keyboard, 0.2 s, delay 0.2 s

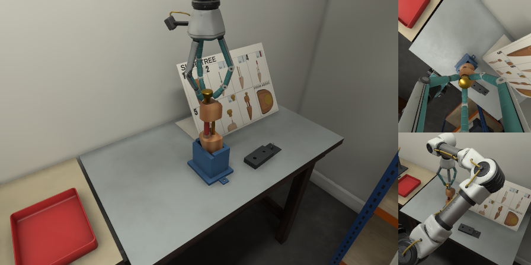R 17 299 578, 2 100 1, 67 -1 74, 28, tips 0 -20 199, 17 10 199, -19 11 199. Base. Camera 577, 0 59 81, 100 1 0

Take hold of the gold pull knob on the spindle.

> d1 f1 k1 q23 z9 thumb 0 -4 0 index 4 2 0 middle -3 2 0
